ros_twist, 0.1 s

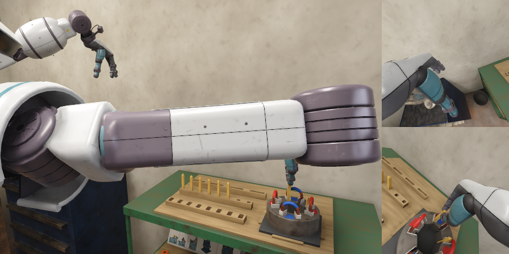R 684 -673 175, 12 3 -99, 99 7 13, 0, tips 21 43 152, 24 69 155, 9 56 79. L 771 179 593, 0 0 -100, -100 0 0, 119, tips 21 14 152, 30 -130 154, 6 -130 154. Base. Camera -310 -596 582, 93 30 -20, 30 -95 -3

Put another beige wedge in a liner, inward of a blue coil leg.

right_twist: {linear: {x: 0.006, y: -0.002, z: -0.106}, angular: {x: -0.02, y: 0.24, z: -0.01}}
right_gripper: {position: 0.001}
right_thumb: {thumb_x: 0.000, thumb_y: 0.000, thumb_z: 0.000}
right_index: {index_x: 0.000, index_y: 0.000, index_z: 0.000}
right_middle: {middle_x: 0.000, middle_y: 0.000, middle_z: 0.000}
left_twist: {linear: {x: 0.000, y: 0.000, z: 0.000}, angular: {x: 0.00, y: 0.00, z: 0.00}}
left_gripper: {position: 0.119}
left_thumb: {thumb_x: 0.000, thumb_y: 0.000, thumb_z: 0.000}
left_index: {index_x: 0.000, index_y: 0.000, index_z: 0.000}
left_middle: {middle_x: 0.000, middle_y: 0.000, middle_z: 0.000}
cmd_vel: {linear: {x: 0.000, y: 0.000}, angular: {z: 0.00}}
